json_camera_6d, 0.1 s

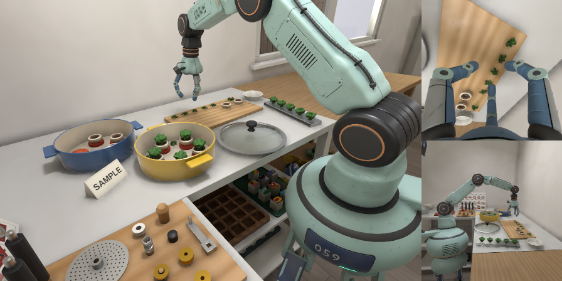R -83 -188 928, -6 85 53, -53 -47 70, 54, tips 0 -35 147, 30 17 147, -30 18 147. Base. Camera 395, -4 -87 -48
{"arm": {"position": [-0.083, -0.188, 0.928], "rotation": [-0.844, 0.242, -0.479, -0.533, -0.475, 0.700], "gripper": 0.054, "thumb": [0.000, -0.035, 0.147], "index": [0.030, 0.017, 0.147], "middle": [-0.030, 0.018, 0.147]}, "base": [0.000, 0.000, 0.000]}

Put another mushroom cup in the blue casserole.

{"arm": {"position": [-0.036, -0.203, 0.950], "rotation": [-0.835, 0.271, -0.478, -0.549, -0.439, 0.711], "gripper": 0.054, "thumb": [0.000, -0.035, 0.147], "index": [0.030, 0.017, 0.147], "middle": [-0.031, 0.018, 0.147]}, "base": [0.000, 0.000, 0.000]}
